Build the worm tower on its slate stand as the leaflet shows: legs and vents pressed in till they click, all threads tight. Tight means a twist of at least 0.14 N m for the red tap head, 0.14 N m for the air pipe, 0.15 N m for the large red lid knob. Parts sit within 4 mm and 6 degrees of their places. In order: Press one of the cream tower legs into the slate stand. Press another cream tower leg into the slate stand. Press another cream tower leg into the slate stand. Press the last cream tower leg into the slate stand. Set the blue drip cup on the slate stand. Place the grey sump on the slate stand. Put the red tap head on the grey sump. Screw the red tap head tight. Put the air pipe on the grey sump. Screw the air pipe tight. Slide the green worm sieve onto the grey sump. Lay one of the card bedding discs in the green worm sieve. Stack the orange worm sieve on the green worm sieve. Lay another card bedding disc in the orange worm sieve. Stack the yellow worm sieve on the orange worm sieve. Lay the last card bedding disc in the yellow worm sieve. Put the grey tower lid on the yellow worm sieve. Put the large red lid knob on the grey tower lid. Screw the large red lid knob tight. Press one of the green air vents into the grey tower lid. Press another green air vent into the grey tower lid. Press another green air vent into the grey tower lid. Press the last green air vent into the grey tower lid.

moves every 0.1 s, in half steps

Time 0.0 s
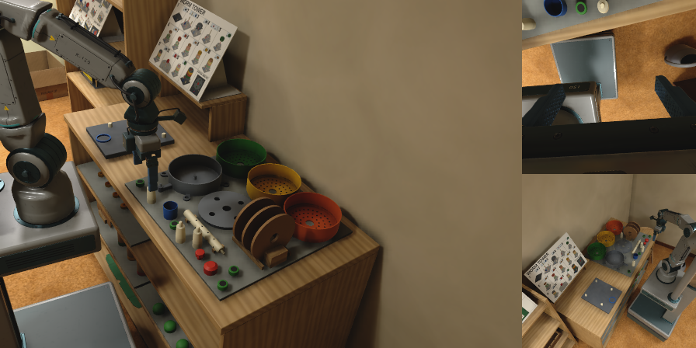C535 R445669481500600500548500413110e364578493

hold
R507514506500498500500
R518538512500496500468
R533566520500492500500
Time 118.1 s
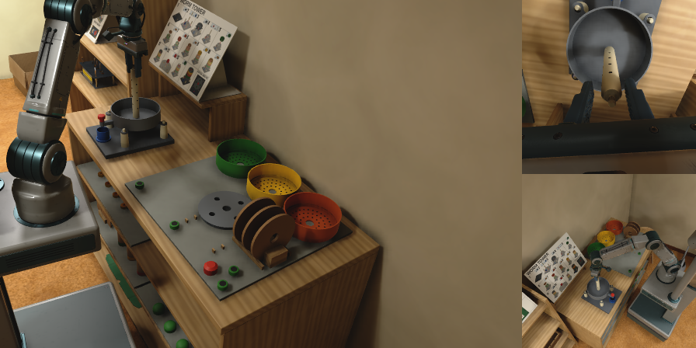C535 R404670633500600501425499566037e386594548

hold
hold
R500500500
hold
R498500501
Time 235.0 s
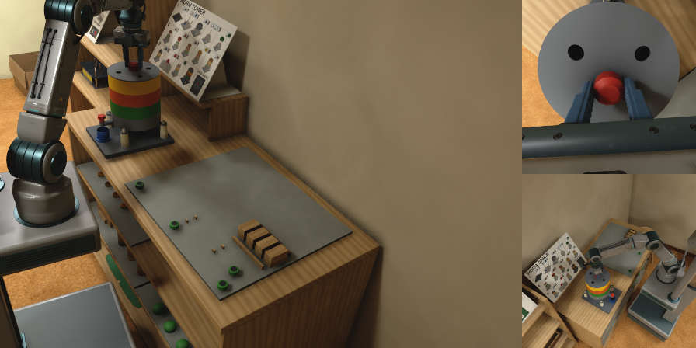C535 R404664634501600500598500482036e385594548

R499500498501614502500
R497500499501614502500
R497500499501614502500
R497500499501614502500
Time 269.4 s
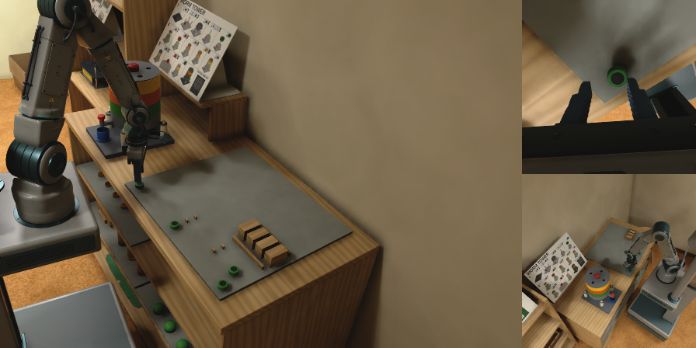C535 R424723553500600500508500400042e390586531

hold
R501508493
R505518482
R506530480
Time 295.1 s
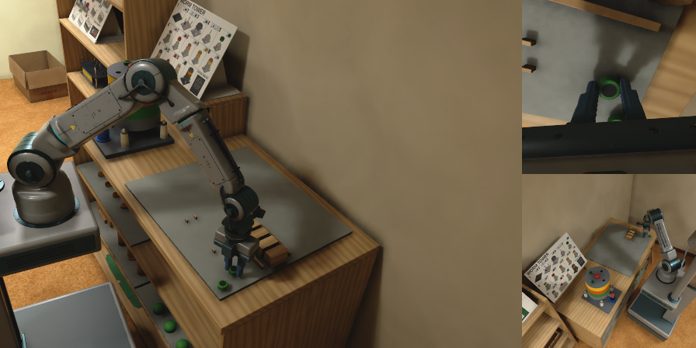C535 R505730465500600500584500446026e448611497

hold
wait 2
R494472507
R487446519
R468434547e449450538
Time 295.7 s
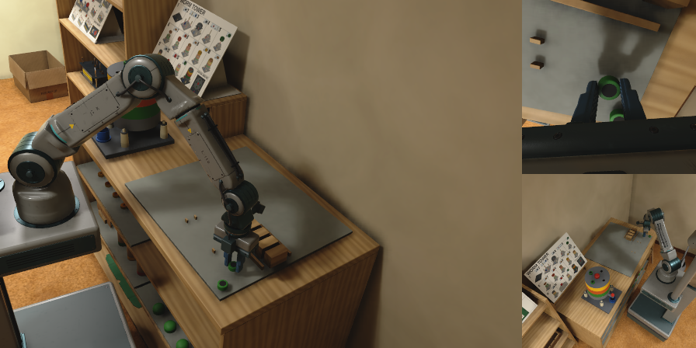C535 R504725467501600500584499446026e445608498

R450444575
R441450589
R436454592
R436456592
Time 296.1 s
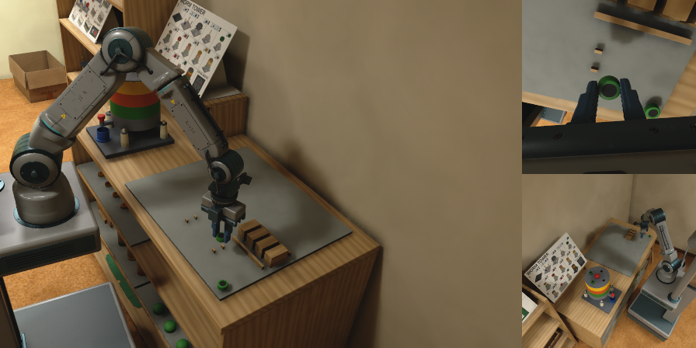C535 R495715481501600500584499446026e431597507

R436458594
R436458594
R437458591
R437456591
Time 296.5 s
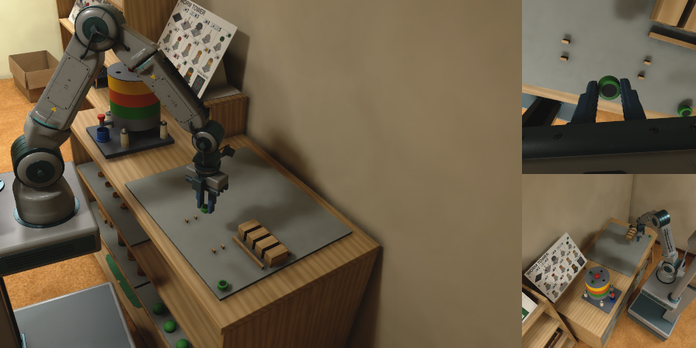C535 R481705502501600500584499446026e415588512

R436456592e423470510
R436458594
R436458594
R437458591
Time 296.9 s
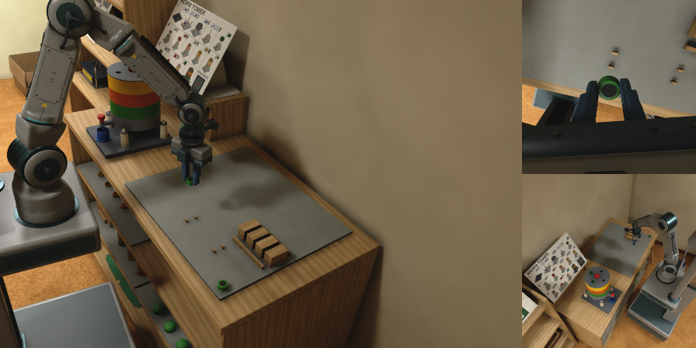C535 R468697521501600500584499446026e400582512

R437456591
R436458594
R436458594
R436458594
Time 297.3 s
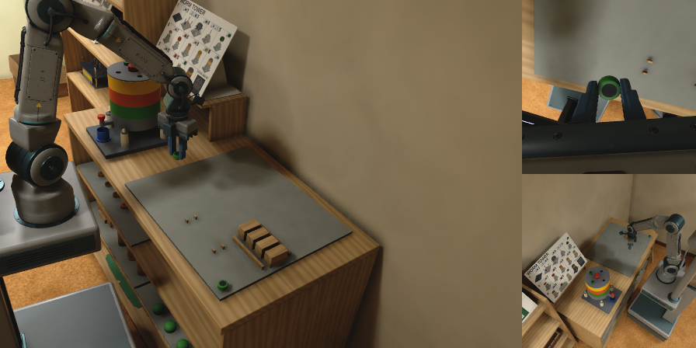C535 R455688540501600500584499446026e389579508

R436456592
R436456592
R437456591
R438458593
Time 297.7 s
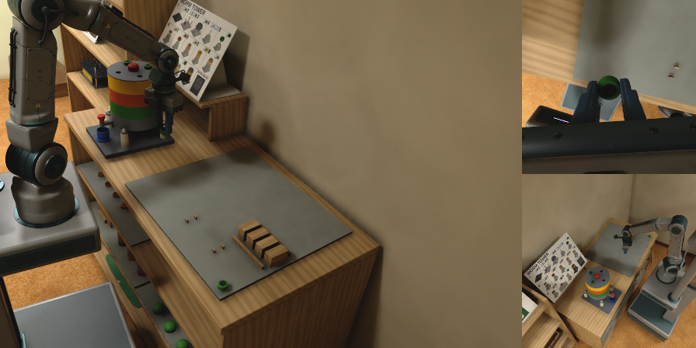C535 R444680556501600500584499446026e384578507

R436458594
R436458594
R436458592
R437458591
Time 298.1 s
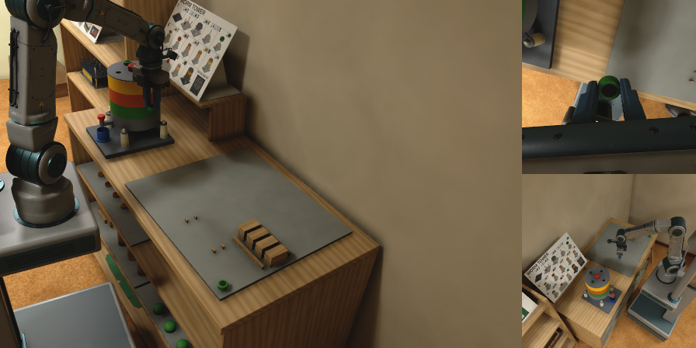C535 R430670577501600499584499446026e383579510

R437458591
R438458593
R436458594
R436458594e489514555
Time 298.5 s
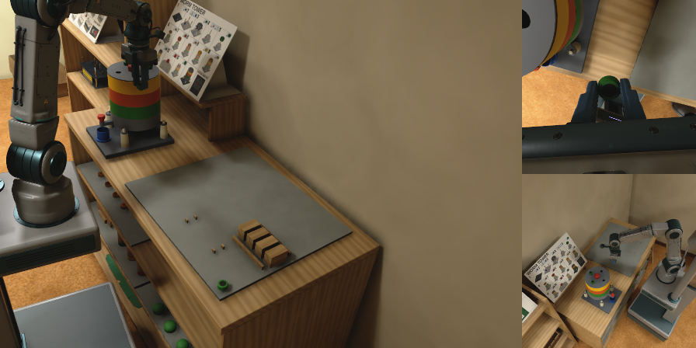C535 R417662596501600499584499446026e382581519

R436460592e486518558
R436464594e486522563
R436472594
R436490594
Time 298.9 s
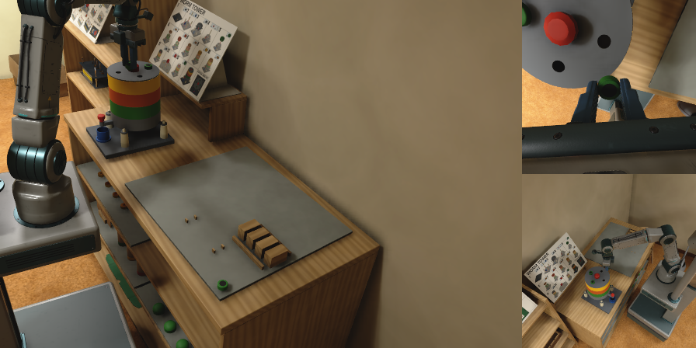C535 R404654615501600499584499446026e379585531

R438512588
R457536565
R477548536
R492534512
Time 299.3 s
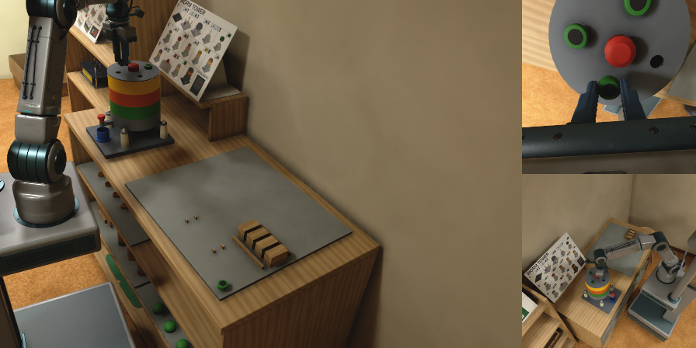C535 R395660629501600499584499446026e377591543

hold
hold
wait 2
R500500500
hold
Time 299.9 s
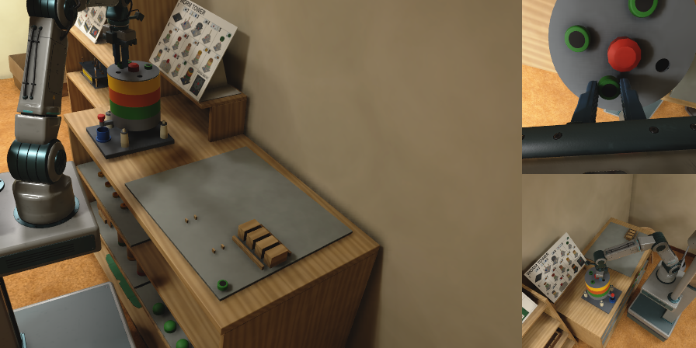C535 R395662629501600500584499446026e377591544

R498502496
R494502492
R493502490
R493502490
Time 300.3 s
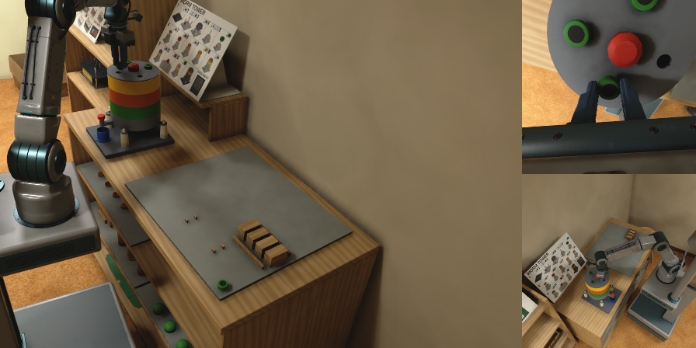C535 R394662628501600500584499446026e377590543

R493504490
R493504490
R496506491
R498508495
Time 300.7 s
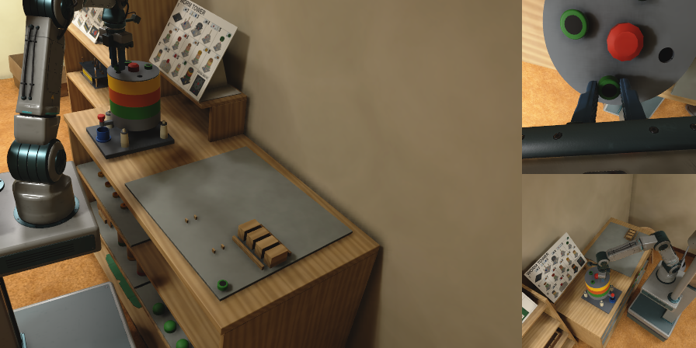C535 R392663626501600500584499446026e377589541

R499510498
R499510498
R499512498
R500512500
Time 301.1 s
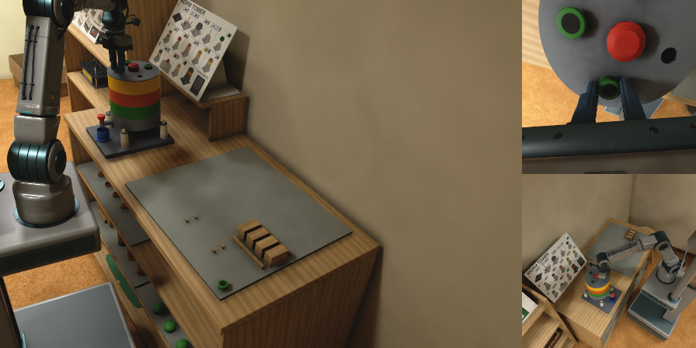C535 R392665626501600500584499446026e377589541

R500512500
R500512500
R500516500
R500522500
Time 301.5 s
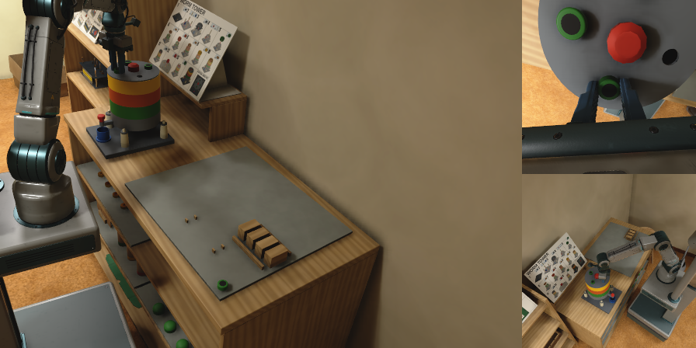C535 R392666626501600500584500446026e377589541

R500526500
R499528498
R500500500
hold
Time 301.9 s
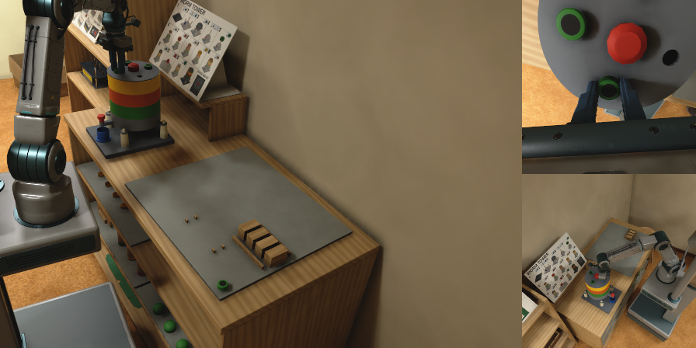C535 R392666626501600501584500446026e377589541

hold
hold
R502500499500500500500
hold
R501500497
R499496498
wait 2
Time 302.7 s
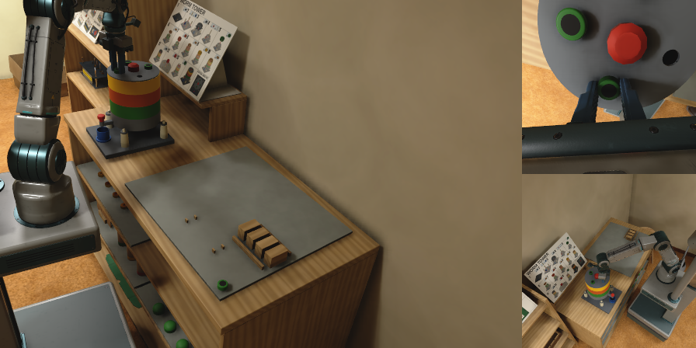C535 R392666626501600500584500446026e377590541

hold
hold
R500498500
R500500500500500500516
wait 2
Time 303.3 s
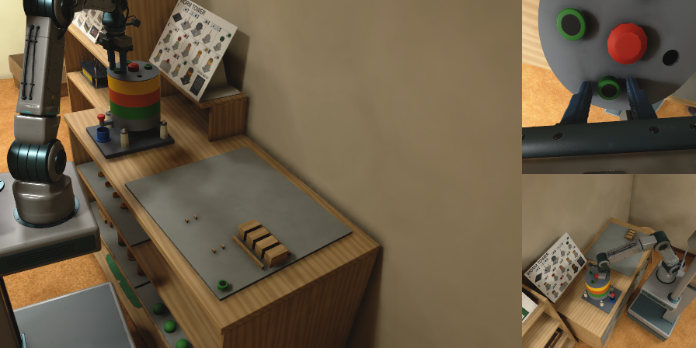C535 R392666626501600500584500446042e377590541

hold
R501496497
R502472495
R508446488
R525442458
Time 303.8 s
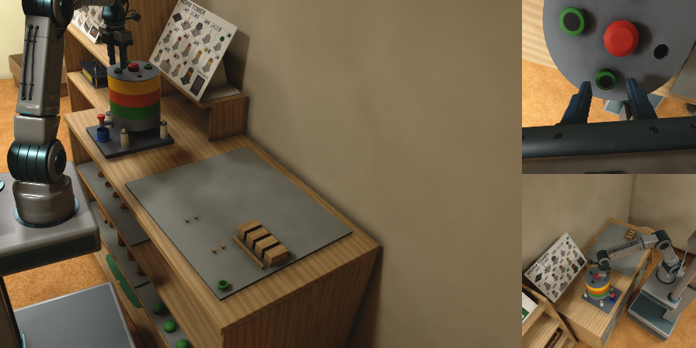C535 R393659625501600500584500446042e377589539

R546462425500502500500
R560492404
R563516400
R562534403500502500500
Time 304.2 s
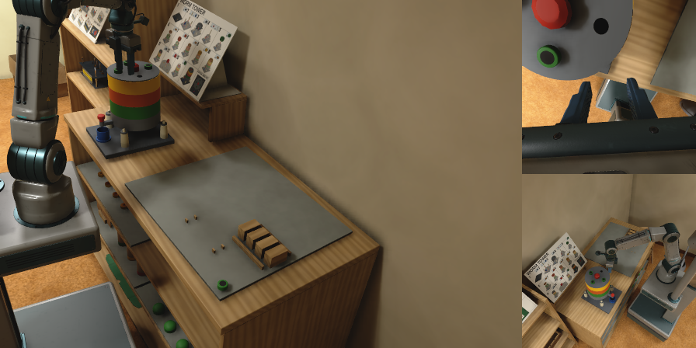C535 R403658608500600501584500446042e379582525

R560538404
R559540402
R560540404497502499500
R560540404
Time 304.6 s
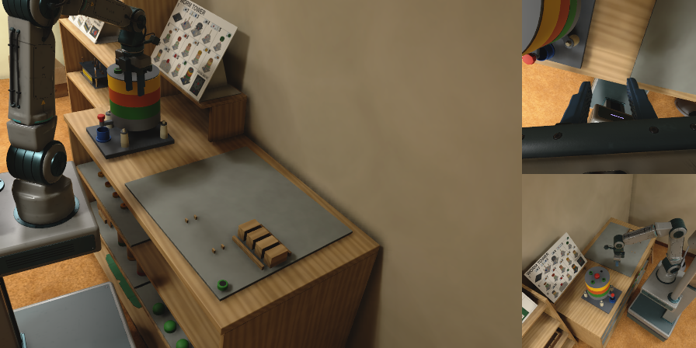C535 R417667586501600500583500444042e380579512

R560540404
R562540403500502500500
R562540403
R560540404500502500500
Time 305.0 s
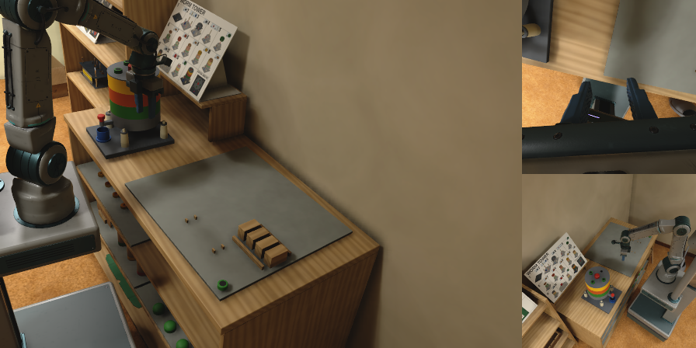C535 R429675566500600500583500444042e381578504

R559540402
R559540402499502498500
R560540404497504499500
R560540404
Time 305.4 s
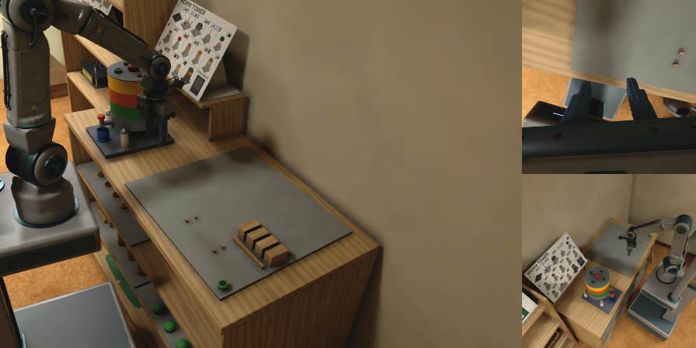C535 R439682549500600500582500442042e382578500

R560540404
R560540404500502500500
R562540403
R562542403
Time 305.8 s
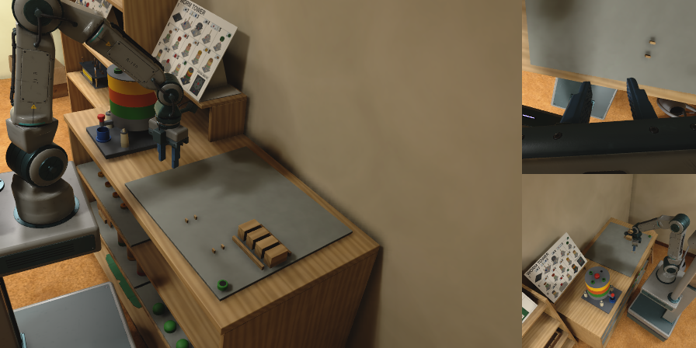C535 R453692527500600500581500441042e387578503

R560542404499502498500e546510534
R560540404
R560540404
R561540401498502501500
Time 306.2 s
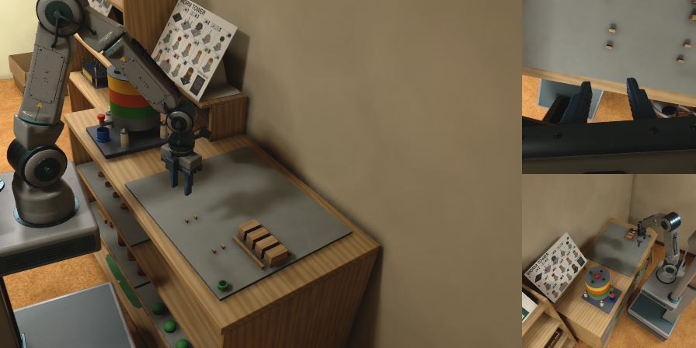C535 R465700507500600500580500440042e398581509

R562540403
R560540404499502498500
R560540404499502498500
R560540404
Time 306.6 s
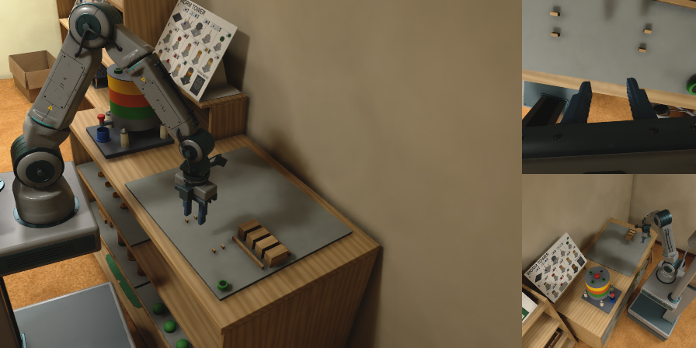C535 R477708487500600500579500439042e415588510

R560540404500502500500
R560540404e583548470
R560540404499502498500
R560542404499502498500
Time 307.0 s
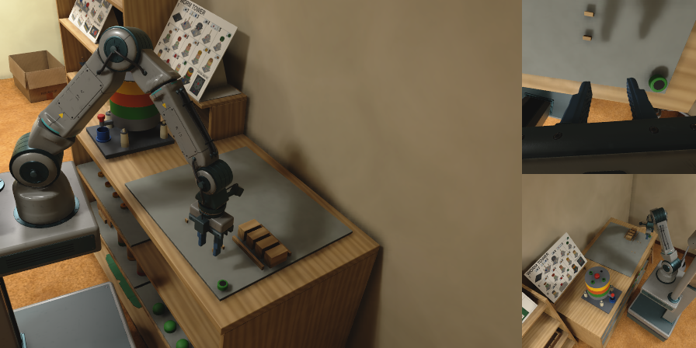C535 R488716470500600500579500439042e432597504

R558540404
R550532419499502498500
R537524440
R521512469
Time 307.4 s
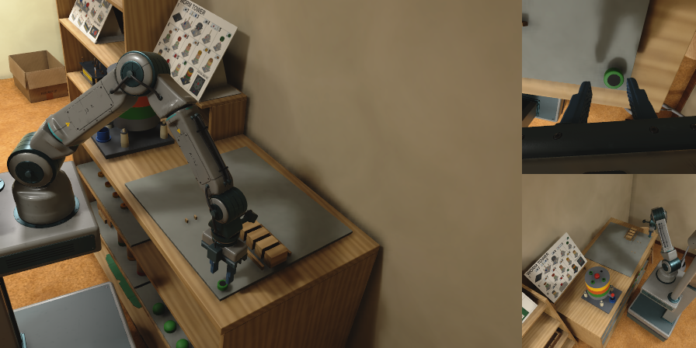C535 R498723452500600500578500438042e444607494

hold
hold
hold
R499500498
R500508500
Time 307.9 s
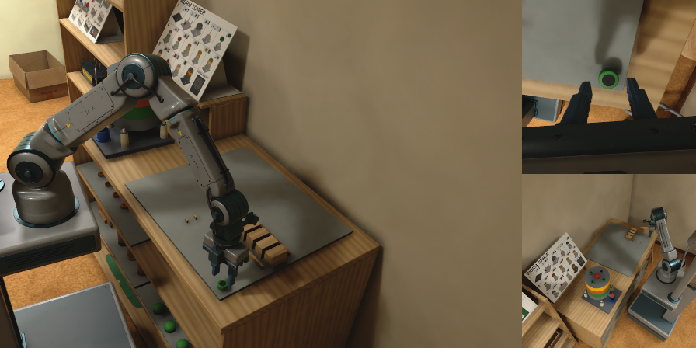C535 R499723452500600500578499438042e445608493

R500520500
R499530503501502502500
R498532501
R500524500e512514501
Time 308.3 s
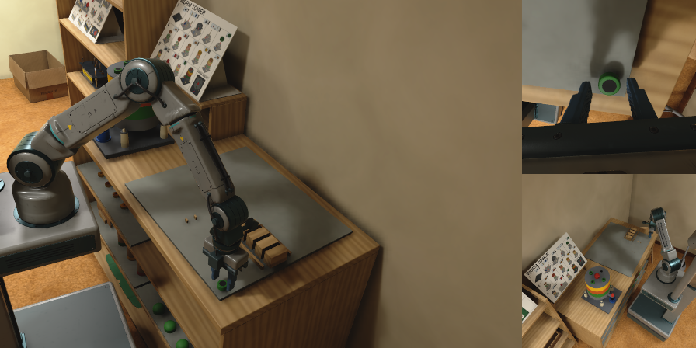C535 R499728452500600500578500437042e447610493

R500512500e508508503
Re502502504
hold
R500500500500500500472
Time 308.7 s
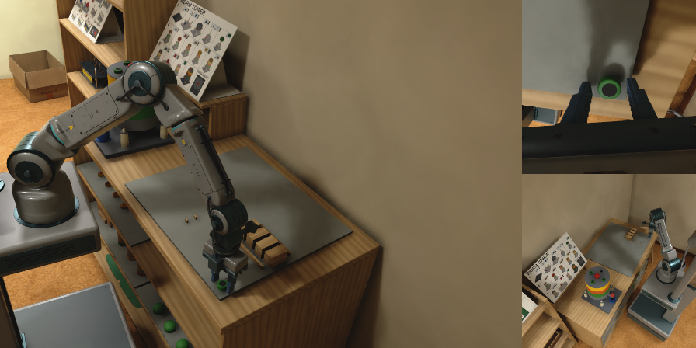C535 R499730452500600500578500437042e448612493

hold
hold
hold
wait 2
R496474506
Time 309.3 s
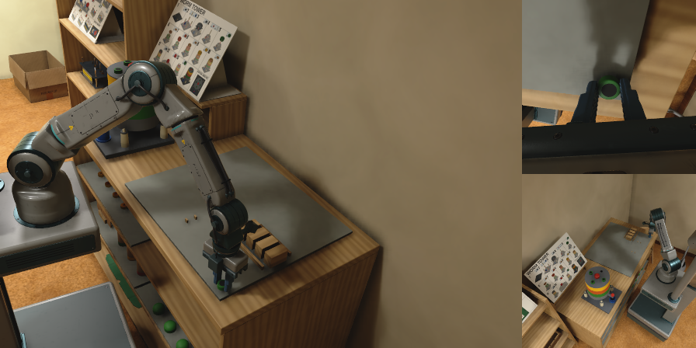C535 R499730452500600500578500437026e448612493

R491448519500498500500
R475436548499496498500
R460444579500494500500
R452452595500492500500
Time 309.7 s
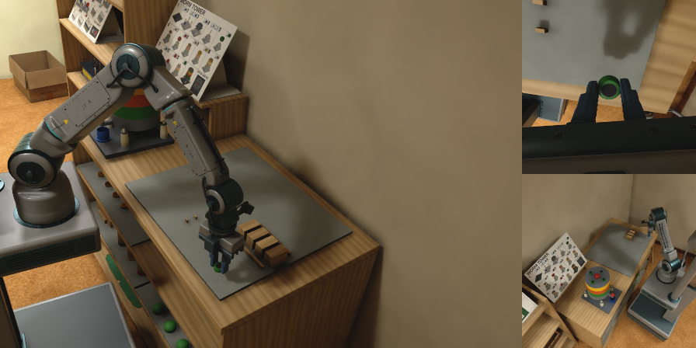C535 R494719461501600500579499439026e439602499

R451458598501492502500e434452553
R451462596501494502500
R451462598501494502500
R450460599500492500500
